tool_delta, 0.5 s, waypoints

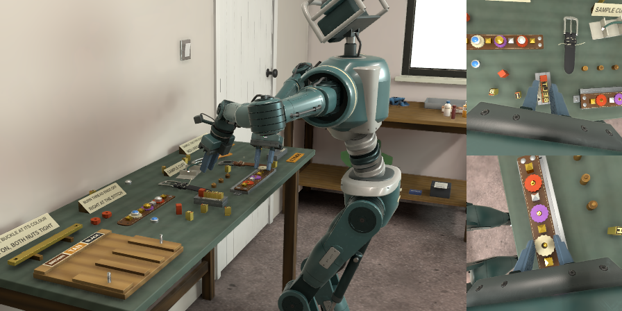R 109 592 1983, -17 90 -40, -91 1 41, 37. L -81 508 1698, -34 90 27, 61 0 79, 23. Base. Camera 632, 0 27 96, 100 0 0

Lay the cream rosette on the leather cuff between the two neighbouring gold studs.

R495501507500500500499 L500500500
